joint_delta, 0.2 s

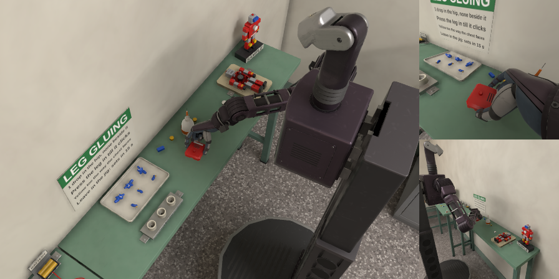R joints 7 35 -40 115 23 -48 56, 404 -38 57, -3 53 -85, 100 6 1, 34, tips 12 8 105, 13 72 105, 5 38 53, -8 34 48, -18 35 43. Torso joints 732. Base. Camera -13 645 1228, 27 -51 -81, -88 -47 0

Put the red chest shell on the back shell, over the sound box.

R435516575550433467580485t501515499i501486499m500500500r500501499l501499500 B500500500
